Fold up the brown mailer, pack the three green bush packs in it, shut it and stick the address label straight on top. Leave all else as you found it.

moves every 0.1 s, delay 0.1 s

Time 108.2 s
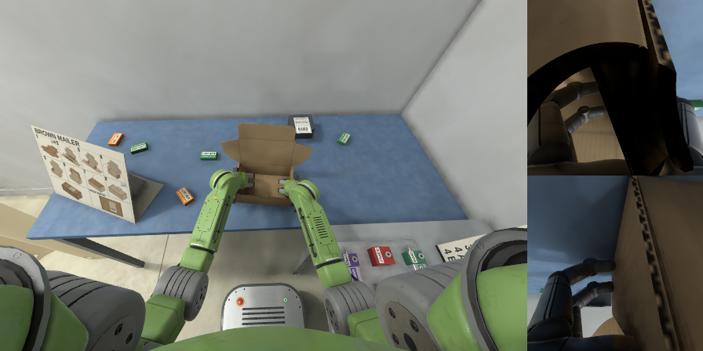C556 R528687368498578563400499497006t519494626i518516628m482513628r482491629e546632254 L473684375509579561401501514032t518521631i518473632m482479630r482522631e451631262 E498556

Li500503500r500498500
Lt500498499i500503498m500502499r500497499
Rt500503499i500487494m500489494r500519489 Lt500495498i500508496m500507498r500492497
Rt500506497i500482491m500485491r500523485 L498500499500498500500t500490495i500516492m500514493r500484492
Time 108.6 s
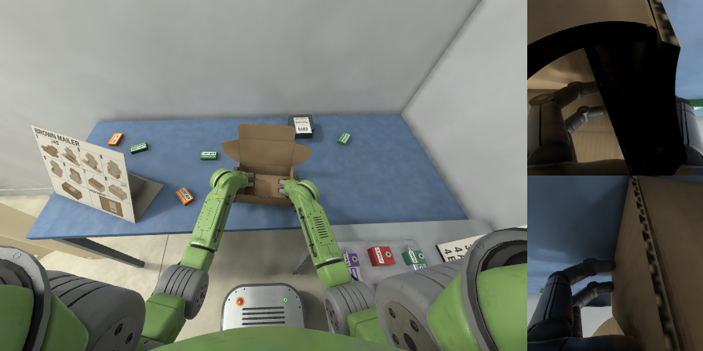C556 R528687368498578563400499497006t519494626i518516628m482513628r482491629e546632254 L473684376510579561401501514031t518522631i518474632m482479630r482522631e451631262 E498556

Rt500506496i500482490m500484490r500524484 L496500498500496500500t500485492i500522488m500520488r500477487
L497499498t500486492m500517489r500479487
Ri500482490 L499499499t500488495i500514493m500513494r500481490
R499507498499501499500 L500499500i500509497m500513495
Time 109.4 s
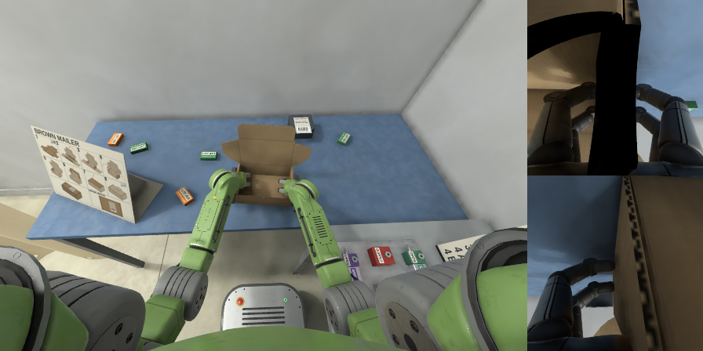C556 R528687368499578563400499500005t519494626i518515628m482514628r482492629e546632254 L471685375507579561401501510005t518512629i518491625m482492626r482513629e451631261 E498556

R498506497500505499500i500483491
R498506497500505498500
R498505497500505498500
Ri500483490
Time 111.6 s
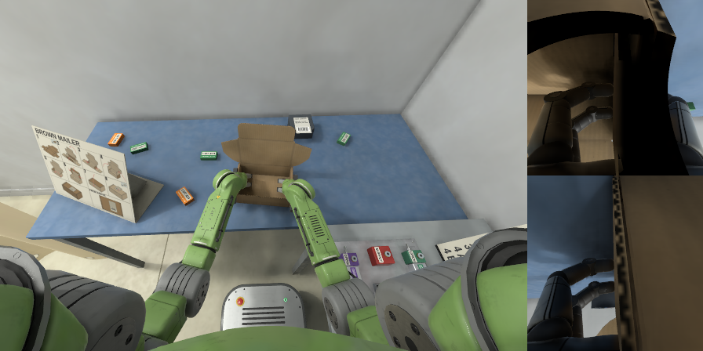C556 R528687368503579561400498507005t519493627i518514628m482514628r482493630e545631255 L470687376504579561400498508006t519512628i518491626m482491626r482513628e452631263 E498556

L501504497
hold
hold
R500502499501501499500t500504497i500491495m500491495r500512492 L501501498t500497498i500501499m500503498r500495497
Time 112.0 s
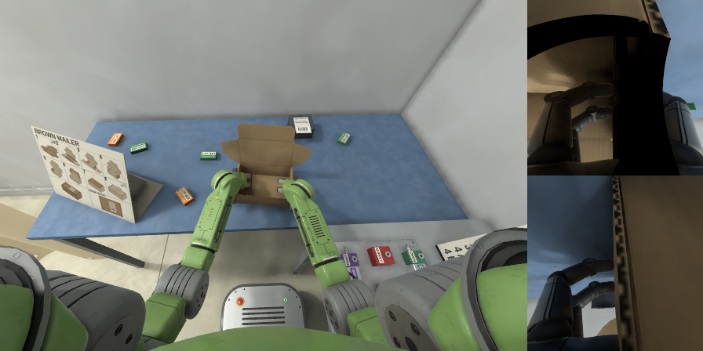C556 R528687367503579561400498507005t519493627i518514628m482514628r482493630e545631255 L470686375505579561400499508006t519513628i518491626m482491627r482513628e451631262 E498556

R500499498501500500500t500500499i500499500m500499500r500501500 L501497498500500500500t500500499i500501500m500501500r500499500
Rt500499500i500501500m500501500r500499500 Lt500501500i500499500m500499500r500501500
R500499499t500498500i500502500m500502500r500498500 L501497498t500502500i500498500m500498500r500502500
Rt500498500i500502500m500502500r500498500 Lt500502500i500497500m500497500r500502500
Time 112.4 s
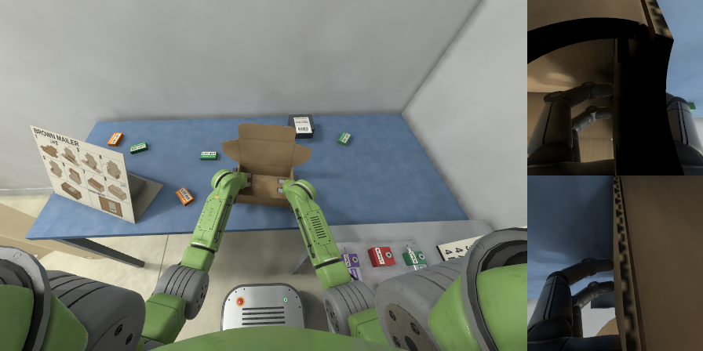C556 R528687366502579561400497506007t519492627i518515628m482515628r482492630e546631253 L471686374505580560400499509008t519514629i518490626m482490627r482514629e452631261 E498556

Rt500497500i500502500m500502500r500497500 Lt500502500i500497500m500497500r500502500
Rt500489502i500510501m500509501r500487500 Lt500509501i500490502m500489502r500510501
R500496499t500484503i500518501m500514501r500482500 L499497500t500514501i500484503m500484502r500515501
R500479499t500482503i500517505m500516505r500481500 L499480500t500514502i500483503m500483502r500514501
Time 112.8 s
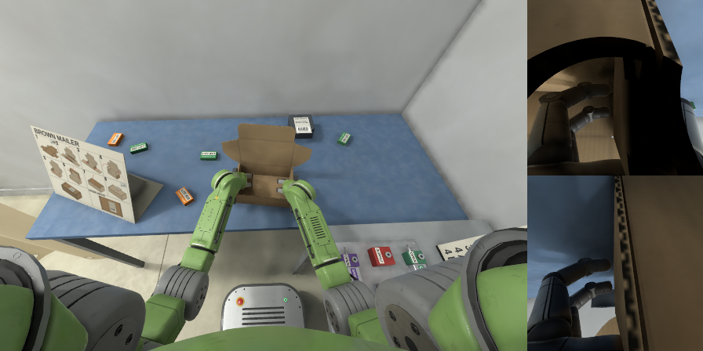C556 R528687366502579562400498506020t519485628i518521629m482520629r482485630e546631253 L471685374505579561400499508020t519520629i518484627m482484628r482520629e451631261 E498556

R500462499499500500500i500510503m500510503 L500462499498500500500m500488502
R499461497492501500500t500493501i500502500m500504500 L500460495492500501500i500493501
R499471494485501501500i500497498m500500498 L499471492486500501500i500497501r500501501
R499481494482501501500 L499481492482500501500
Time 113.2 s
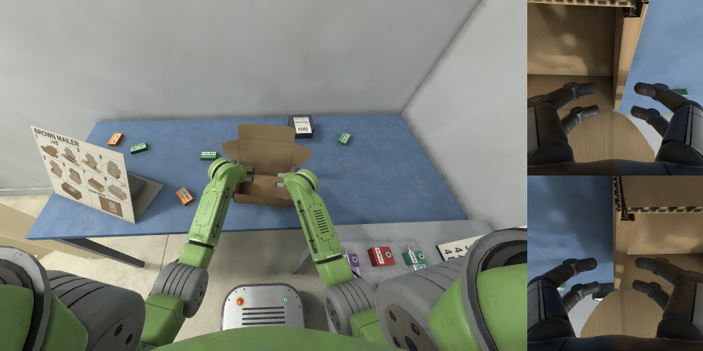C556 R528674366503582556400498507048t519469631i518533632m482532631r482469630e545628255 L471673373504583555400499509046t519532631i518470630m482470630r482531630e452628263 E498556

R499486495481500501500 L499487492481501502500
R500488494481500501500 L499489492481501502500
R500488493481500501500 L499489491481500502500
R500488493481501501500 L499488490481500502500
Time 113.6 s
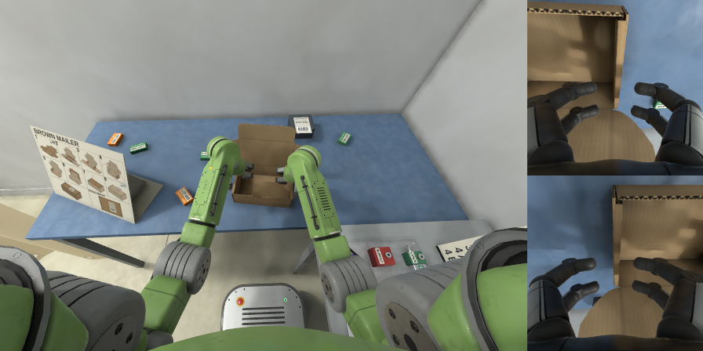C556 R527669362502594534400499508046t519469631i518531630m482531630r482469630e543622265 L470668369503594533400500509047t519532631i518469630m482469631r482531631e453620272 E498556

R499488493481501501500 L499489490481500501500
R499488493481501501500 L499490490481500501500
R500490494482500501500 L499490491482500502500
R500493496488500501500 L499493494488500501500
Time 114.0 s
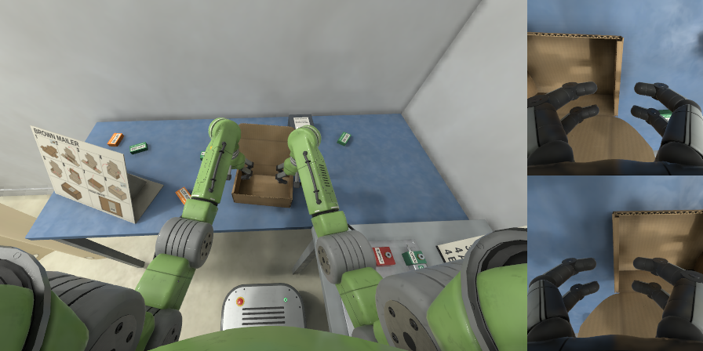C556 R527664359501600508400500509046t519469631i518531630m482531630r482469630e541613277 L470664365501600507400500509047t519532631i518469630m482469631r482531631e455611283 E498556

hold
hold
hold
hold
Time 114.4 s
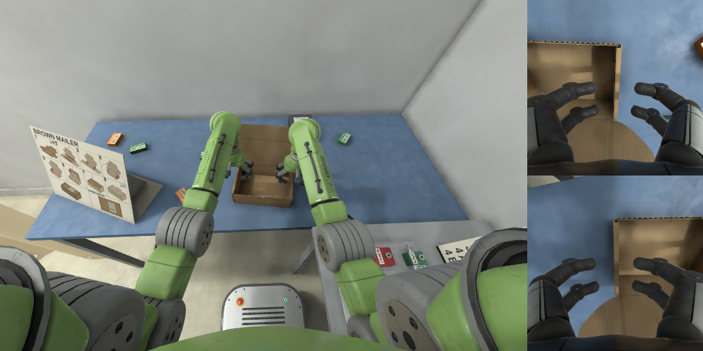C556 R527663358500600501400500509046t519469631i518531630m482531630r482469630e541609281 L470663363500600500400500509047t519532631i518469630m482469631r482531631e456607287 E498556

hold
hold
L499500499
hold
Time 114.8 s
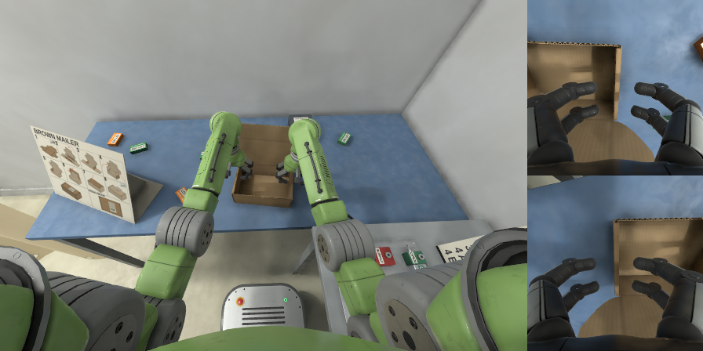C556 R527663358500600501400500509046t519469631i518531630m482531630r482469630e541609282 L470663364500600500400500509047t519532631i518469630m482469631r482531631e456607288 E498556

hold
hold
Lt500501501i500498502m500498502r500502502
Lt500510509i500489510m500489510r500511510
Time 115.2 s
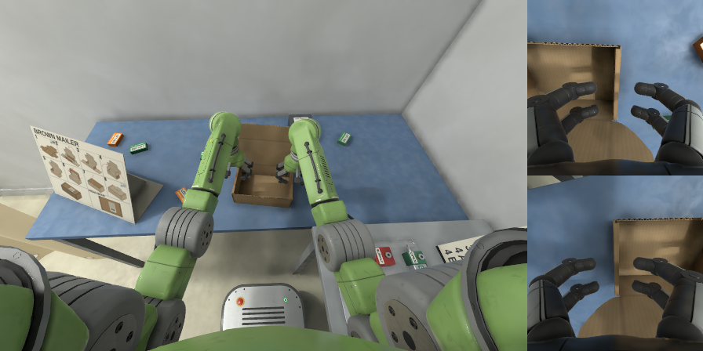C556 R527663358500600501400500509046t519469631i518531630m482531630r482469630e541609282 L469663364500600500400500509047t519532631i518469630m482469631r482531631e456607288 E498556

Lt500521515i500474516m500473516r500526516
Lt500536514i500468514m500467514r500532514
Li500472507m500472507r500528507
Lt500521501i500483502m500482501r500518501
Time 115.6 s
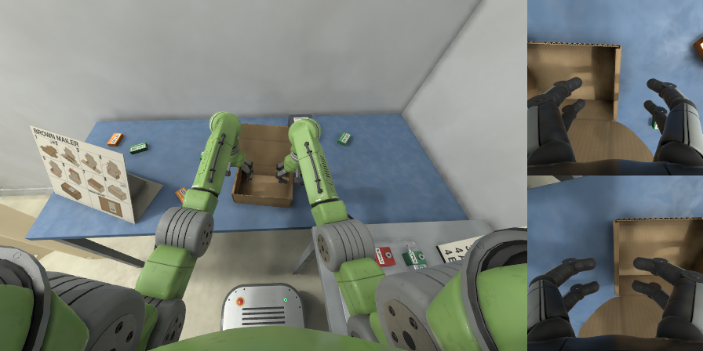C556 R527663358500600501400500509046t519469631i518531630m482531630r482469630e541609282 L469663363500600500400500509104t519560647i518440647m482440647r482560647e456607288 E498556

Li500490500m500490500r500510499
Lm500495499
hold
Rt499499502i500502502m500501502r500498502
Rt499490509i500511510m500510510r500489510
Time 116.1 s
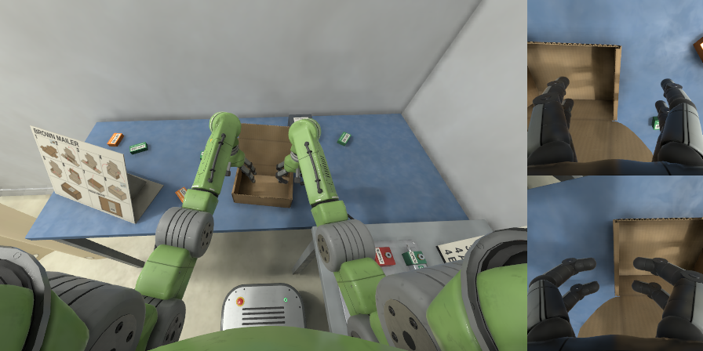C556 R527663358500600501400500509046t519469631i518531630m482531630r482469630e541609282 L469663363500600500400500509126t519574647i518426647m482426647r482574647e456607288 E498556

Rt500474516i500527516m500526516r500474516
Rt500465513i500532514m500532514r500468514
Rt500471507i500528508m500528508r500472508
Rt500481501i500517502m500517502r500483502
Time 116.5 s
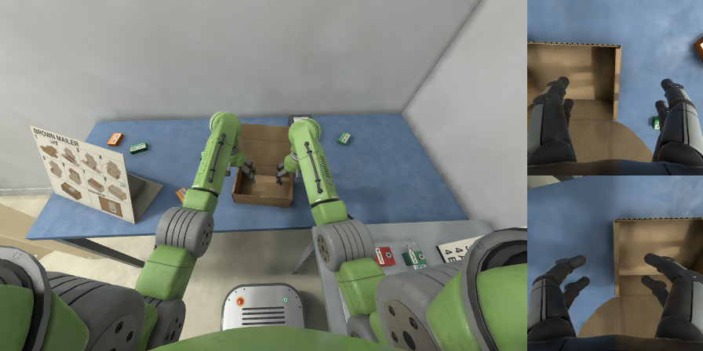C556 R527663358500600501400500509094t518445646i518555646m482555646r482445645e541609282 L469663363500600500400500509126t519574647i518426647m482426646r482574647e456607288 E498556

Rt500491499i500510499m500510499r500490499
Rm500505499r500495499
hold
Rr500499500
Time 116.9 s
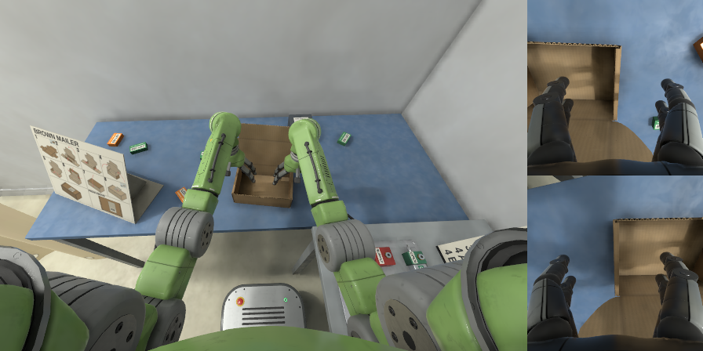C556 R527663358500600501400500509126t518426647i518573647m482573647r482427647e541609282 L469663363500600500400500509126t519574647i518426647m482426646r482574647e456607288 E498556

R512496496500502500500t500509500i500494500m500494500r500507500 L492499492500499500500t499495500i500506500m500507501r500494500
R532492490500505500500t500513500i500488500m500488500r500513500 L476499481500497500500t499489500i500511500m500512501r500489500
R547488485500508500500t500512500i500488500m500488500r500512500 L464499471500495500500t500489500i500511499m500512500r500488500
R552487483500509500500t500508500i500489500m500489500r500511500e515503488 L459498468500494500500t500491499i500510499m500510499r500489499
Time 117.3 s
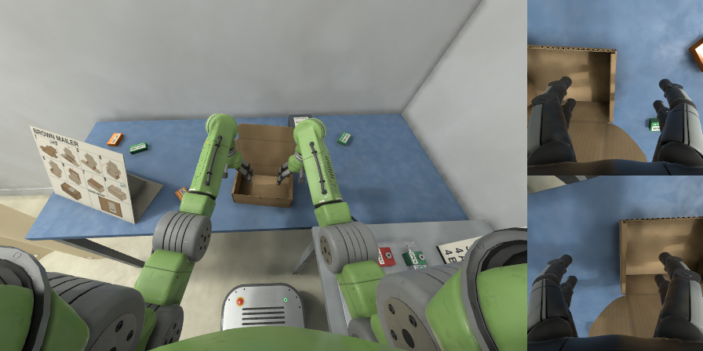C556 R533662356500600501401500513118t518434647i518568647m482568647r482433647e543609279 L465663360500600500400500507121t518569647i518432647m482432647r482568647e454608283 E498556

R552487484500509500500t500506500i500489500m500489500r500512500e514504491 L459498468500494500500t500494499i500510499m500510499r500489499
R553487485500510499500i500488500m500489500r500512500 L458499469499494501500t500494500i500512500m500511500r500489500e488509473
R553487486499510499500t500505500i500489500m500489500r500511500 L468500477499495501500t500494500i500512500m500512500r500488500
R553488485499509499500t500506500i500495500m500496500r500505500 L484501488t500493500i500506500m500506500r500494500
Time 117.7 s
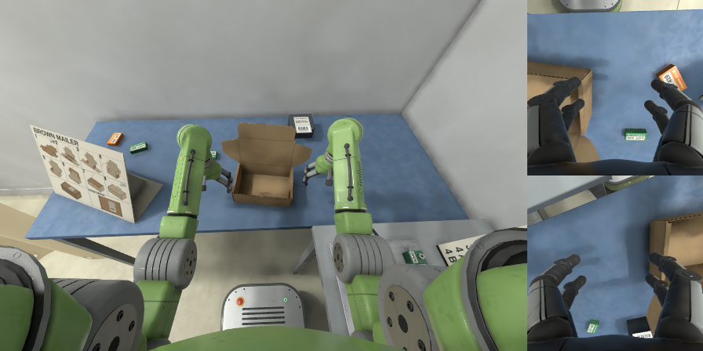C556 R554656351499600502403499526095t518443647i518554647m482554647r482447647e549609275 L449661348500600501400500499097t518558646i518445646m482445646r482554646e448610271 E498556

R552487485500509499500t500508500i500495500m500496500r500505500 Lt500492500i500505500m500505500r500495500
R553488484500509499500t500508500m500496500 Lt500492500i500504500m500503500r500497500
R553488484499509500500t500499500i500495500m500495500r500505500 Lt500502500i500505500m500505500r500495500
R552487484499509500500t500504500i500486499m500486499r500514499 Lt500496500i500514499m500514499r500486499
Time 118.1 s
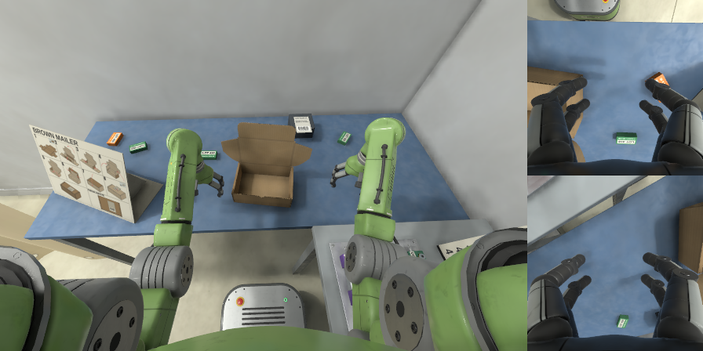C556 R576651345500600501408499538080t518451647i518547647m482548647r482454647e554607272 L445661345500600500400500497080t518549647i518453646m482453647r482547646e447611269 E498556

R552486485500510499500t500501500i500499500m500499500r500501500 Lt500498500i500501500m500501500r500499500
R552487485500510499500t500505500i500496500m500495500r500503500 Lt500494500i500504500m500504500r500497500
R552487484500509499500i500506500m500506500r500493500 Lt500498500i500494501m500494501r500507501
R552487484500509499500m500504500 Li500496500m500496500
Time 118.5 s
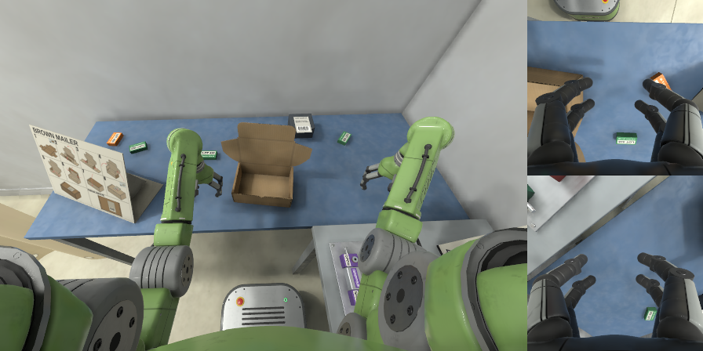C556 R598646339499600501414499551071t518453647i518541647m482541647r482460647e561603273 L445661345500600500400500497071t518546647i518459646m482459646r482541646e447611269 E498556

R552487485500509499500m500504500 Lr500504500
R552487485500509499500
R552487485500509499500
R551487484500509499500
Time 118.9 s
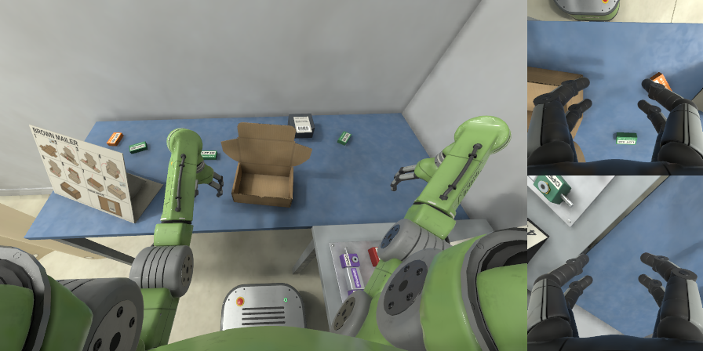C556 R620641333499600501421499561073t518455647i518544646m482545647r482456646e571599276 L444661345500600500400500497074t518545647i518456647m482455647r482545647e447611269 E498556

R551486484500509499500
R552486485500509499500
R552486485500510498500
R552487485500510498500
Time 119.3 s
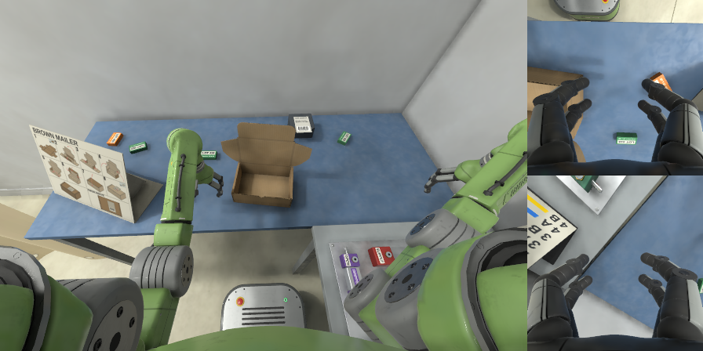C556 R641636326499600501429498571073t518455647i518544646m482545647r482455646e584593279 L444661345500600500400500497074t518545647i518455646m482455646r482545646e447611269 E498556

R540489488500507499500
R519493493
R503497498501501498500
hold
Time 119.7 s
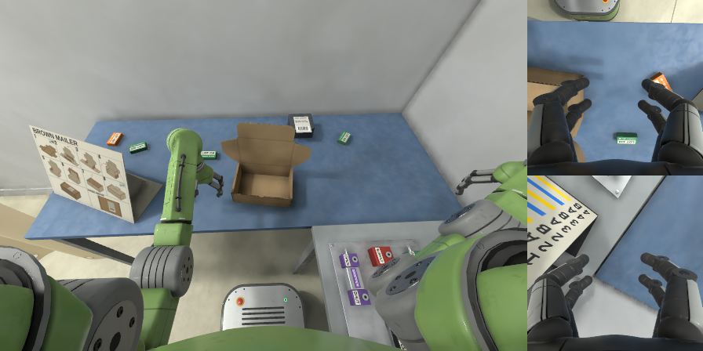C556 R657632322499600500437499578073t518455647i518544646m482545647r482455646e595587280 L444661345500600500400500497074t518545647i518455646m482455646r482545646e446611269 E498556

hold
hold
hold
B501500501
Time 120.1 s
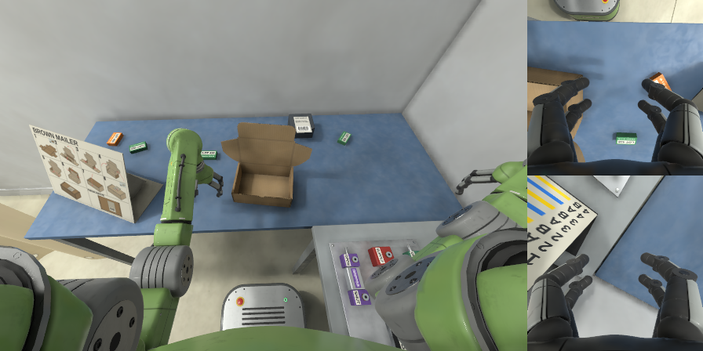C556 R658632322500600501437499578073t518455647i518544646m482545647r482455646e595588280 L444661345500600500400500497074t518545647i518455646m482455646r482545646e447611269 E498556

B508501504
B520503510
B533504516
R497500505499500500500 L497503504 B540505519
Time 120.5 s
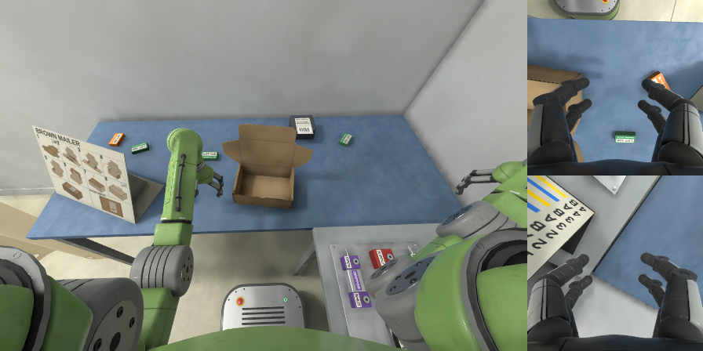C556 R657632323500600502437499578073t518455647i518544646m482545647r482455646e594588283 L444660346499600501400499497074t518545647i518455646m482455646r482545646e446611272 E498556

B539505519
B530504515
B516502508
hold
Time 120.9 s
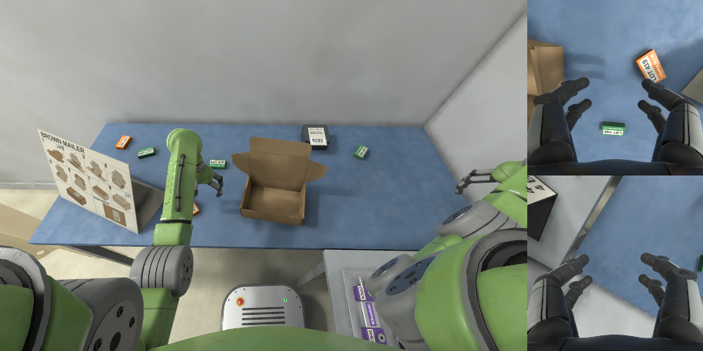C557 R657632321500600500437500578073t518455647i518544646m482545647r482455646e595587277 L444662344500600499400500497074t518545647i518455646m482455646r482545646e447611266 E498556

B500500500
B501500501
B502500502
B504501502
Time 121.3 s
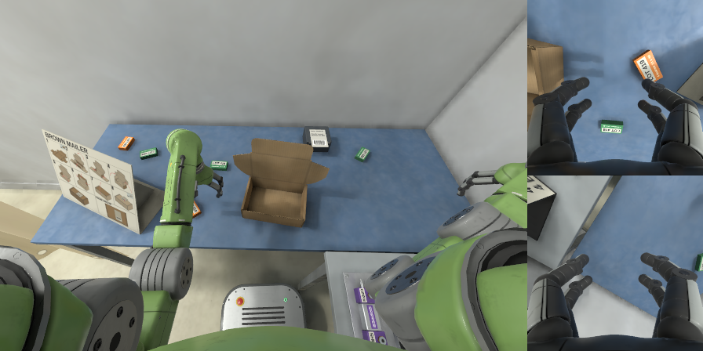C556 R658631322500600502437499578073t518455647i518544646m482545647r482455646e594588282 L444660345499600501400500497074t518545647i518455646m482455646r482545646e446611270 E498556

B506501503
B507501503
B507500503
B507501503
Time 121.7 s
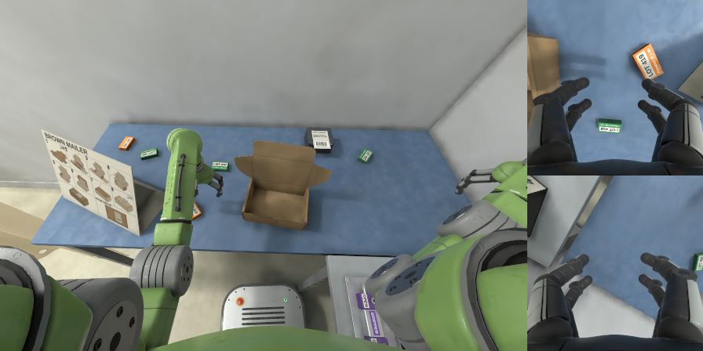C556 R657632322500600501437500578073t518455647i518544646m482545647r482455646e595588279 L444662345500600500400500497074t518545647i518455646m482455646r482545646e447611268 E498556

R500499497 B507501504
B508501504
B510501505
B510501505
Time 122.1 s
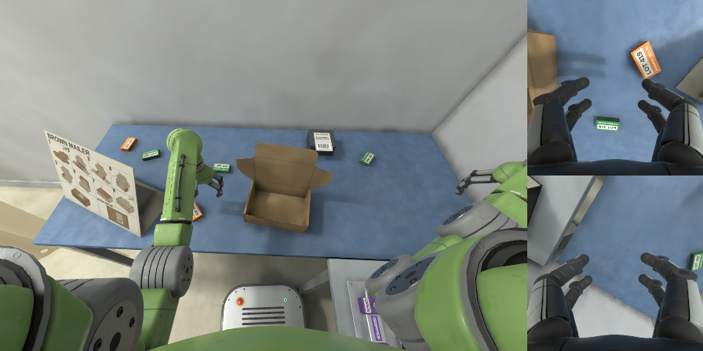C556 R657632322500600501437499578073t518455647i518544646m482545647r482455646e594588281 L444661345500600500400500497074t518545647i518455646m482455646r482545646e447611269 E498556

B510501505
B511501505
B511502505
B511502505
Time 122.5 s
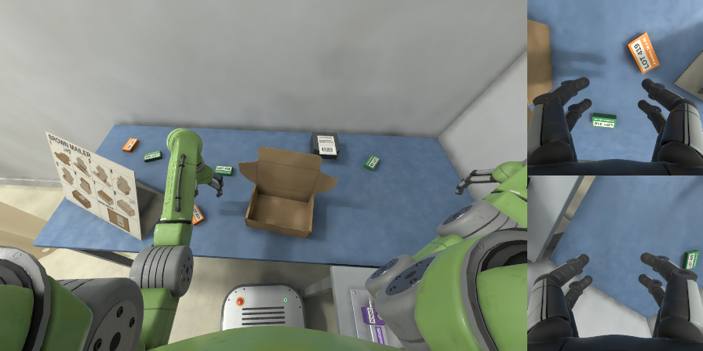C556 R658632322500600501437499578073t518455647i518544646m482545647r482455646e595588280 L444661345500600500400500497074t518545647i518455646m482455646r482545646e447611268 E498556

B511501506
B512501506
B511501506
B511502505
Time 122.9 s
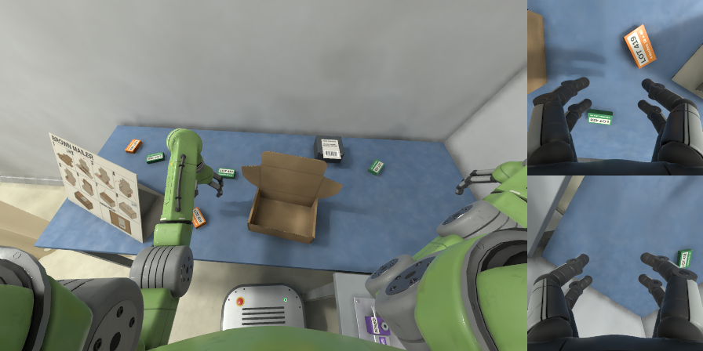C556 R658632322500600501437499578073t518455647i518544646m482545647r482455646e595588280 L444661345500600500400500497074t518545647i518455646m482455646r482545646e447611269 E498556

B511501505
B511501505
B510501505
B509501505
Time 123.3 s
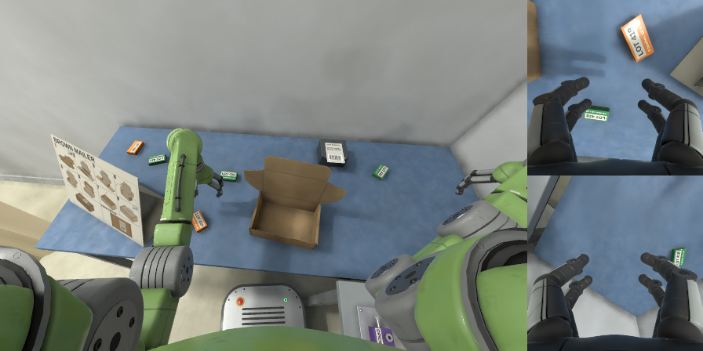C556 R658632322500600501437499578073t518455647i518544646m482545647r482455646e594588281 L444661345500600500400500497074t518545647i518455646m482455646r482545646e447611269 E498556

B509501504
B508501504
B508501504
B507501504
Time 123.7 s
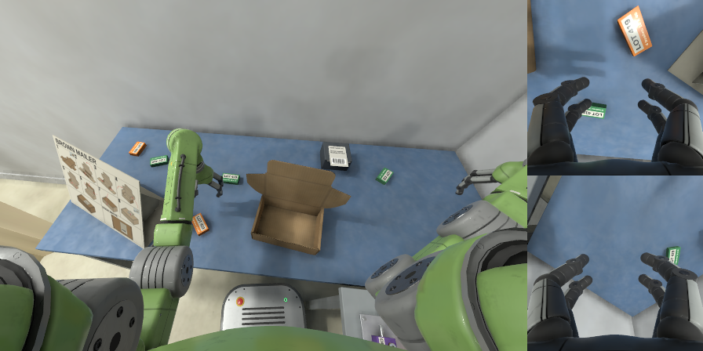C556 R658632322500600501437499578073t518455647i518544646m482545647r482455646e595588280 L444661345500600500400500497074t518545647i518455646m482455646r482545646e447611269 E498556

B506501503
B505501502
B504501502
B504500502
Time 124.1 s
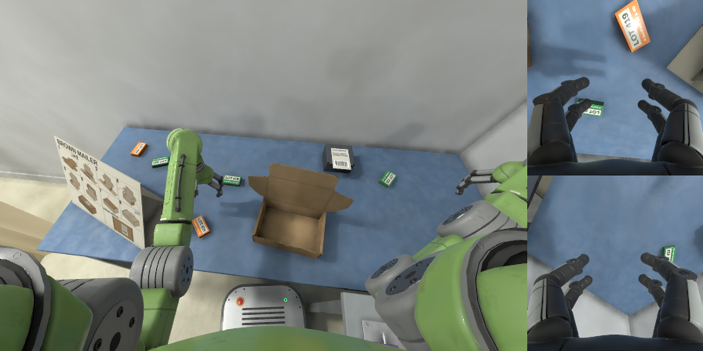C556 R658632322500600501437499578073t518455647i518544646m482545647r482455646e595588280 L444661345500600500400500497074t518545647i518455646m482455646r482545646e447611268 E498556

hold
hold
B501500500
hold
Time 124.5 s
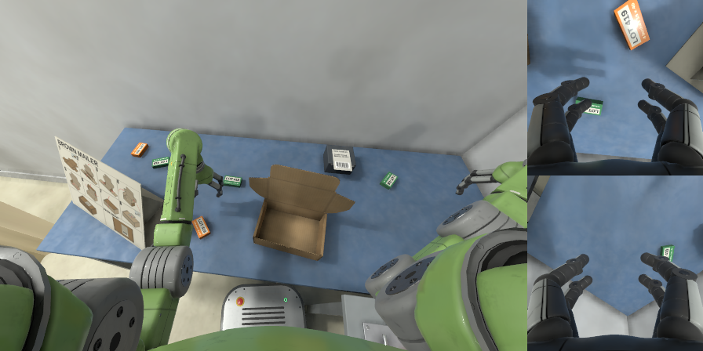C556 R658632322500600501437499578073t518455647i518544646m482545647r482455646e595588280 L444661345500600500400500497074t518545647i518455646m482455646r482545646e447611268 E498556

hold
hold
hold
hold
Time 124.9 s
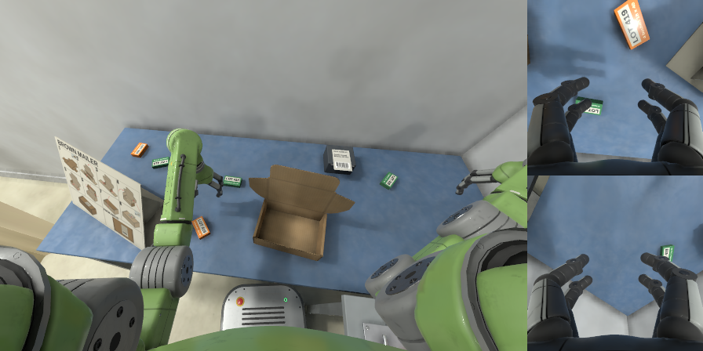C556 R658632322500600501437499578073t518455647i518544646m482545647r482455646e595588280 L444661345500600500400500497074t518545647i518455646m482455646r482545646e447611269 E498556

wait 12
L500500500500501500500
L502501503500507500500
L504502506500515500500
L505502508500518500500
